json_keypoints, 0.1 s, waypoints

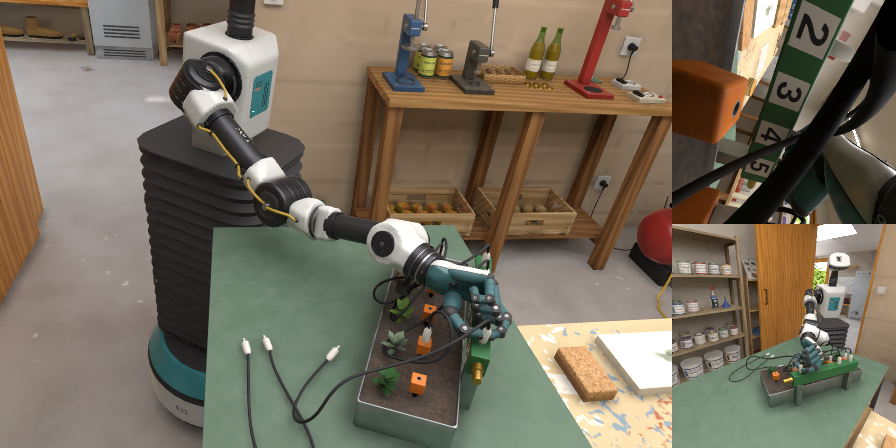R 794 -479 150, 55 -79 -27, 84 52 17, 0, tips 13 36 105, 18 56 108, 7 45 62, -10 43 56, -22 42 51. Base. Camera 786 -1111 701, -32 78 -54, 90 43 9
{"arm": {"points": [728.2, -384.1, 182.2, 785.7, -484.5, 148.7, 802.4, -474.0, 152.1], "thumb": [12.8, 36.3, 105.2], "index": [18.5, 56.3, 108.1], "middle": [6.7, 45.2, 62.2], "ring": [-10.2, 43.3, 56.1], "little": [-21.9, 41.6, 50.8]}, "base": [0.0, 0.0, 0.000]}

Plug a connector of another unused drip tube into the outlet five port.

{"arm": {"points": [731.4, -385.5, 182.7, 785.1, -487.7, 148.1, 802.6, -476.8, 149.2], "thumb": [20.9, 58.0, 91.9], "index": [23.6, 35.0, 93.0], "middle": [6.7, 45.1, 62.3], "ring": [-10.4, 43.6, 55.7], "little": [-21.5, 41.6, 50.8]}, "base": [-0.1, -0.4, -0.001]}
